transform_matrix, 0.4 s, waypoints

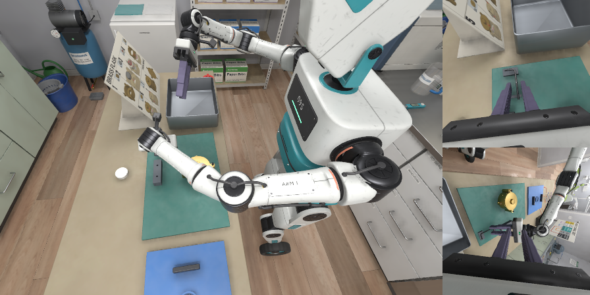R 514 -145 1147, 17 74 -65, 14 64 76, 30. L 608 -84 921, 7 -54 -84, -99 -11 -1, 26. Base. Camera 419 445 1615, -6 -60 -80, -100 5 4
right matrix: -0.976 0.143 0.167 0.514 0.220 0.636 0.740 -0.145 -0.001 0.759 -0.652 1.147; gripper: 0.030
left matrix: 0.093 -0.993 0.067 0.608 -0.834 -0.114 -0.539 -0.084 0.543 -0.005 -0.839 0.921; gripper: 0.026
base: 0.000 0.000 0.000

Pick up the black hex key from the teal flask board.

right matrix: -0.975 0.143 0.167 0.514 0.220 0.636 0.740 -0.145 -0.001 0.759 -0.652 1.147
left matrix: 0.085 -0.995 0.059 0.607 -0.835 -0.103 -0.540 -0.083 0.543 -0.004 -0.839 0.906; gripper: 0.020
